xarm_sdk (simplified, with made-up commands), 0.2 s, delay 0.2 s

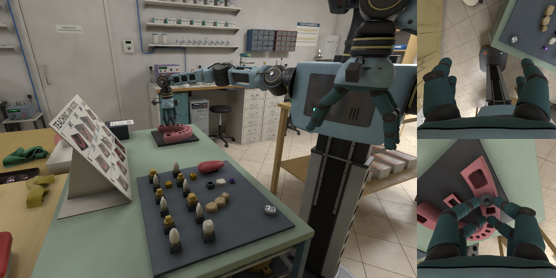R 235 -758 65, -5 6 -100, -78 -62 0, 19, tips 18 -17 131, 19 18 131, -19 9 127, -19 -7 128. L 398 106 280, 0 0 -100, 0 -100 0, 112, tips 19 66 131, 19 -66 131, -19 -66 131, -19 66 131. Base. Camera 868 197 418, -64 -67 -37, -72 69 0
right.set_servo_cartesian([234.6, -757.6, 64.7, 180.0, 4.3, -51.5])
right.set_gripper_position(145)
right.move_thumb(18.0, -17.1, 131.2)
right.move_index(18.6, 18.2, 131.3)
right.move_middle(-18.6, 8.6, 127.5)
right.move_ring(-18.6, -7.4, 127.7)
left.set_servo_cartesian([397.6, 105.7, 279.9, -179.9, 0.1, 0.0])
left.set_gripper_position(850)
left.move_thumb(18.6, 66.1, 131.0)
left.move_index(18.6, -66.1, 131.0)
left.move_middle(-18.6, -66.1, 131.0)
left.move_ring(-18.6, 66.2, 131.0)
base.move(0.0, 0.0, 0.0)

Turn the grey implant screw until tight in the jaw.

right.set_servo_cartesian([252.5, -755.2, 63.3, 179.8, 4.2, -110.8])
right.set_gripper_position(32)
right.move_thumb(18.2, -10.0, 129.1)
right.move_index(18.6, 7.5, 127.0)
right.move_middle(-18.6, 8.2, 127.4)
right.move_ring(-18.6, -7.1, 127.3)
left.set_servo_cartesian([397.7, 105.5, 279.9, -179.9, 0.0, 0.0])
base.move(0.1, 0.0, 0.0)
